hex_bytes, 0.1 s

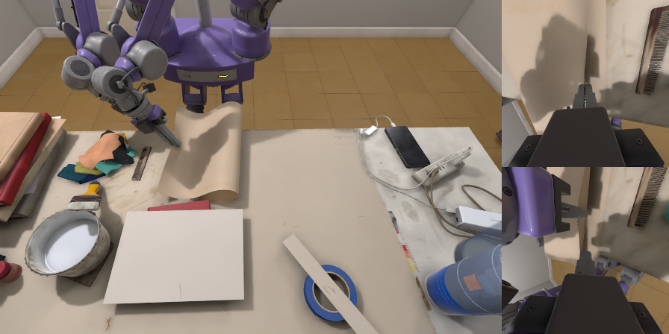R -272 567 563, 74 68 -2, -68 74 2, 0. L -223 590 486, 40 92 -1, -92 40 2, 2. Camera 629, 1 83 56, 100 -1 0

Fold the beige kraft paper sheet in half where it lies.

7FD78585C80C7FC805FF17FE815826800800800FFF
